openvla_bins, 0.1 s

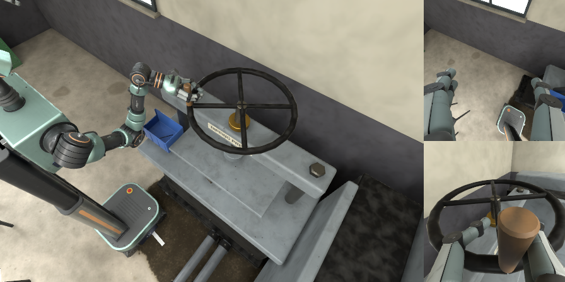R -50 -194 927, 94 24 25, -7 85 -52, 11, tips 0 -16 145, 12 14 146, -12 11 146. L -880 -589 957, 13 -12 98, 97 23 -10, 126, tips 0 75 145, 12 -74 147, -12 -74 147. Camera 1247, 0 -52 -85

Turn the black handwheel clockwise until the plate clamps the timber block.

134 111 139 128 124 121 23 128 128 128 128 128 128 128 129 128 128 128 128 128 128 128 255 128 128 128 128 128 128 128 128 128
